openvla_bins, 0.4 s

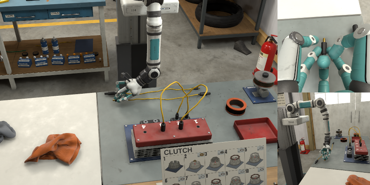R -111 33 1808, -75 59 29, 45 15 88, 27, tips 0 -31 147, 26 -8 108, 9 10 151, 12 -17 93, -11 -5 151. Base. Camera 1164, 0 -79 -61

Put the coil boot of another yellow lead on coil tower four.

145 112 97 68 160 126 20 128 128 128 128 128 128 128 128 128 128 128 128 128 128 128 128 128 128
